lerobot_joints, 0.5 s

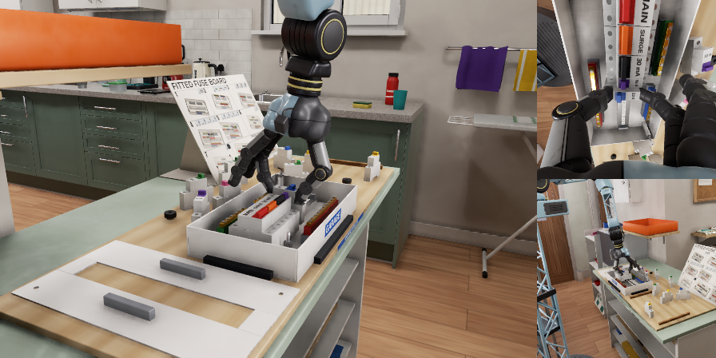R joints -2 78 -26 119 -44 -32 67, 495 -213 103, 13 -8 -99, 87 -47 15, 38, tips 0 -32 175, 30 95 176, 0 30 177, -30 95 176. Torso joints 961. Camera 584 564 352, -7 -96 -29, -100 7 2
{"j1.pos": -1.8, "j2.pos": 77.8, "j3.pos": -26.0, "j4.pos": 119.3, "j5.pos": -43.8, "j6.pos": -31.7, "j7.pos": 67.1, "grip.pos": 25, "thumb_x.pos": 0.0, "thumb_y.pos": -32.1, "thumb_z.pos": 175.3, "index_x.pos": 30.3, "index_y.pos": 94.5, "index_z.pos": 176.1, "middle_x.pos": 0.0, "middle_y.pos": 29.7, "middle_z.pos": 177.3, "ring_x.pos": -30.3, "ring_y.pos": 95.5, "ring_z.pos": 175.7, "t1.pos": 960.8}

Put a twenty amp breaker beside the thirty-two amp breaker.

{"j1.pos": -0.1, "j2.pos": 78.0, "j3.pos": -24.8, "j4.pos": 117.0, "j5.pos": -47.7, "j6.pos": -29.0, "j7.pos": 69.7, "grip.pos": 15, "thumb_x.pos": 0.0, "thumb_y.pos": -11.1, "thumb_z.pos": 168.3, "index_x.pos": 30.3, "index_y.pos": 94.5, "index_z.pos": 176.1, "middle_x.pos": 0.0, "middle_y.pos": -1.9, "middle_z.pos": 165.4, "ring_x.pos": -30.3, "ring_y.pos": 95.1, "ring_z.pos": 175.9, "t1.pos": 959.4}
